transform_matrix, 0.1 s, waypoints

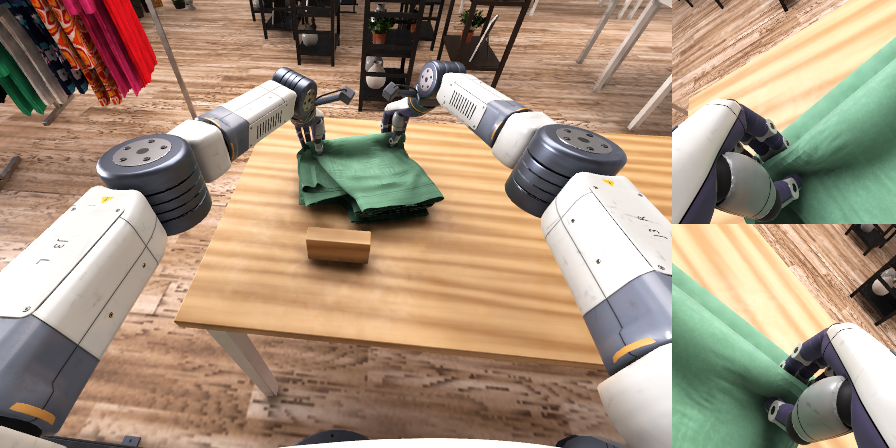R 793 -196 76, -8 11 -99, 96 27 -5, 8, tips 17 39 123, 21 62 125, 4 61 125, -13 58 122, -27 59 109. L 777 -9 74, -6 -12 -99, -100 8 5, 7, tips 16 -38 123, 21 -61 125, 4 -60 125, -13 -57 122, -28 -58 109. Base. Head -4 50. Camera 124 -5 542, 64 -5 -76, -7 -100 0
right matrix: -0.260 0.962 -0.079 0.793 0.958 0.267 0.105 -0.196 0.123 -0.048 -0.991 0.076; gripper: 0.008; thumb: 0.017 0.039 0.123; index: 0.021 0.062 0.125; middle: 0.004 0.061 0.125; ring: -0.013 0.058 0.122; little: -0.027 0.059 0.109
left matrix: -0.069 -0.996 -0.062 0.777 -0.990 0.076 -0.118 -0.009 0.123 0.053 -0.991 0.074; gripper: 0.007; thumb: 0.016 -0.038 0.123; index: 0.021 -0.061 0.125; middle: 0.004 -0.060 0.125; ring: -0.013 -0.057 0.122; little: -0.028 -0.058 0.109
base: 0.000 0.000 0.000
head: -0.070 0.872

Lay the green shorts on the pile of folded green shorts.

right matrix: -0.258 0.963 -0.082 0.796 0.959 0.266 0.103 -0.197 0.121 -0.052 -0.991 0.069; gripper: 0.000; thumb: 0.017 0.051 0.118; index: 0.020 0.053 0.122; middle: 0.004 0.060 0.124; ring: -0.012 0.058 0.122
left matrix: -0.068 -0.996 -0.063 0.781 -0.990 0.075 -0.116 -0.008 0.120 0.054 -0.991 0.067; gripper: 0.000; thumb: 0.017 -0.050 0.119; index: 0.021 -0.053 0.123; middle: 0.004 -0.057 0.123; ring: -0.012 -0.057 0.121
base: 0.000 0.000 0.001
head: -0.067 0.872
